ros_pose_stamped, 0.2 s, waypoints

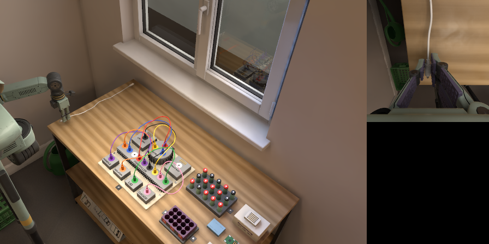R 538 242 825, 1 0 -100, 0 -100 0, 12. Base. Camera 0 -1098 2170, 52 47 -71, 70 -71 4
pose: {position: {x: 0.5382, y: 0.2418, z: 0.8250}, orientation: {x: -1.000, y: 0.000, z: -0.006, w: 0.000}}
gripper: {position: 0.0120}
base: {forward: 0.0000, left: 0.0000, turn_left: 0.000}

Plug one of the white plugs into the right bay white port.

pose: {position: {x: 0.6026, y: 0.1864, z: 0.8821}, orientation: {x: -0.998, y: -0.001, z: -0.065, w: 0.002}}
gripper: {position: 0.0097}
base: {forward: -0.0003, left: -0.0001, turn_left: 0.000}
